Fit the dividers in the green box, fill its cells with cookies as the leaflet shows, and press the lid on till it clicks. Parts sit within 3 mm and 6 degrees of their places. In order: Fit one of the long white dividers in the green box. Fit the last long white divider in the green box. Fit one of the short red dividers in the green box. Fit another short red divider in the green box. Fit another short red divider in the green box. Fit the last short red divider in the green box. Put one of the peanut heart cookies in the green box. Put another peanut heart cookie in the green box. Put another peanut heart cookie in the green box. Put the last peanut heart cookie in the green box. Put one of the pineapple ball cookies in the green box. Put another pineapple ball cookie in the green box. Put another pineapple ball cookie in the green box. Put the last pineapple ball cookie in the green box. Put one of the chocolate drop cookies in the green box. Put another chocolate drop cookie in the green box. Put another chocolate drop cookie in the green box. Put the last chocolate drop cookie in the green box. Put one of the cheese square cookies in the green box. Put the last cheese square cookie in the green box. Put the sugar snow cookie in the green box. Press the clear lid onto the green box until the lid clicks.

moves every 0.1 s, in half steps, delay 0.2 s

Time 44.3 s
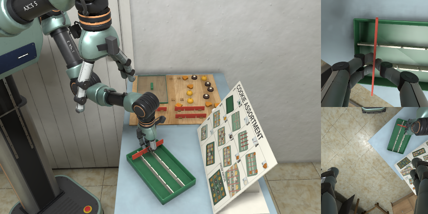C539 R471592379500600500559500581126t500425646i512574647m488574647e397558399 L488707441500599510559509420000t500507645i512493647m488493646e425660483

hold
L500500500
L502502500
L502506500498502498500
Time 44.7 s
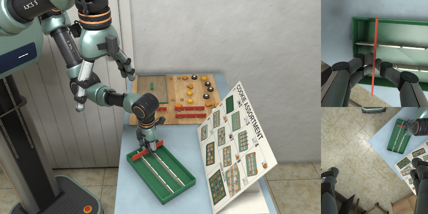C539 R471591380500600500559500581126t500425646i512574647m488574647e397558399 L488707441500600510559508420000t500507645i512493647m488493646e425660483

L500506500
L498506502
L498506502
L498506502
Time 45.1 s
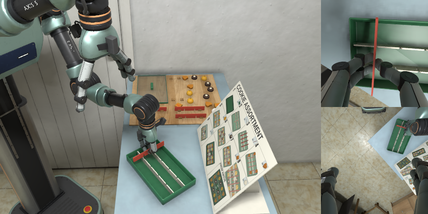C539 R471591380500600500559500581126t500425646i512574647m488574647e397558399 L489709441501600509559507419000t500507645i512493647m488493646e425660483

L496502499
L494500497
hold
L494500499
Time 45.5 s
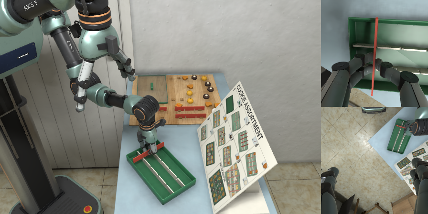C539 R471591380500600500559500581126t500425646i512574647m488574647e397558399 L489710441501600509559507419000t500507645i512493647m488493646e425661483

L496504499
L496506499500500502500
L498508500497500504500
L500510502497500506500
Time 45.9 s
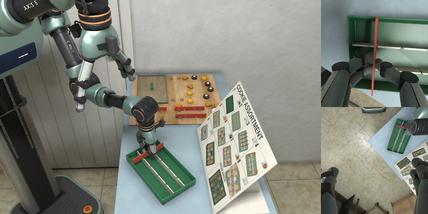C539 R471591380500600500559500581126t500425646i512574647m488574647e397558399 L488711440500600509559507419000t500507645i512493647m488493646e425661483

L500510502497500506500
L500508502495500503500
L500510502495500503500
L500510502t500479488i500519490
